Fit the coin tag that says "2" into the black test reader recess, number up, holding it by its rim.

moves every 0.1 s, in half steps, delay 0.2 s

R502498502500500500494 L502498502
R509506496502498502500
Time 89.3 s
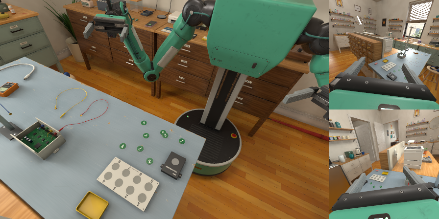C547 R453557386501507400400495499110e486637460 L580557306405507471472509595110e693621341

R520518489509494502487
R538534477515486503500
R556548465519480504488
R564558457524478505500
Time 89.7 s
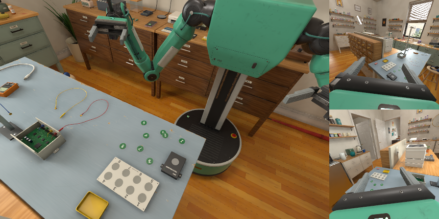C547 R456560384504512401400494495092e486637461 L580557306405507471472509595110e693621341

R566562456526478504488e499500504
R568564456526480504500e500500498
R568564456523480503490e500500498
R566564458521480503500e499500496
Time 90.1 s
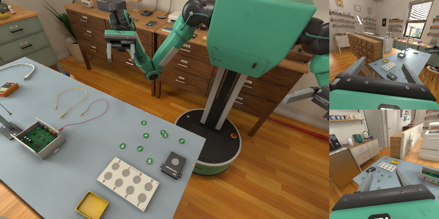C547 R470573374520530407403493478068e486637463 L580557306405507471472509595110e693621341

R565564459521480503491e498500490
R564564457521482503500e500500484
R562564457519484504493e504502481
R561564460517484504500e508506480
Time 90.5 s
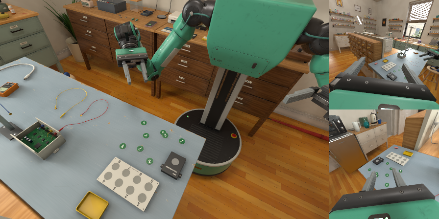C547 R484588364532546417407496462049e486637462 L580557306405507471472509595110e693621340

R561566460515486503497e511508477
R558566458513490501500e520512479
R554566459507494503500e531518483
R545560465502496502500e535518490
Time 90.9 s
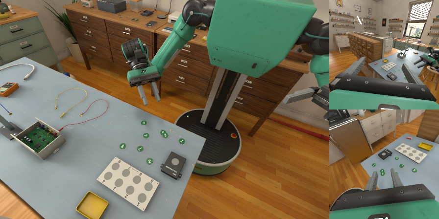C547 R498603354539557428412499452039e488638458 L580557306405507471472509595110e693621341

R533548474e532514495
R521532483500500500500
R512522489
R505512495
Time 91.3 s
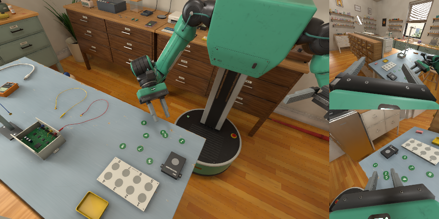C547 R507616346541559430414500449039e496643456 L580557306405507471472509595110e693621341

R502506500
hold
R500498500
hold
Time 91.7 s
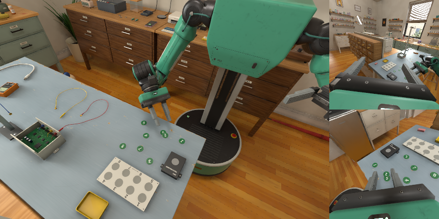C547 R508618345541559430414500450039e497643456 L580557306405507471472509595110e693621341

R500498502
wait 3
R501496504
hold
hold
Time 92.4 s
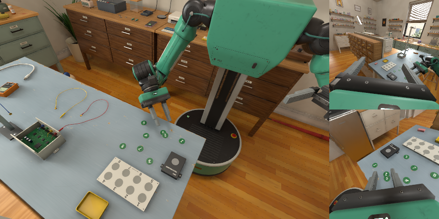C547 R508618345541559430414500450039e497643456 L580557306405507471472509595110e693621341

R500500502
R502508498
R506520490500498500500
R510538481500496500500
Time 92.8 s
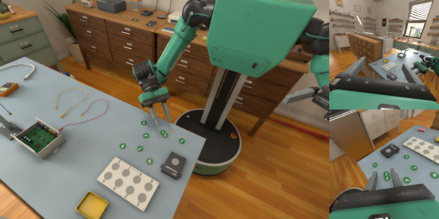C547 R508618345541559430414500450039e497643456 L580557306405507471472509595110e693621341

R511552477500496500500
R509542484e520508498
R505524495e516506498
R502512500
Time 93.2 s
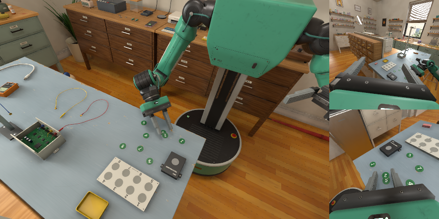C547 R510627341543559431415500447039e499644456 L580557306405507471472509595110e693621341

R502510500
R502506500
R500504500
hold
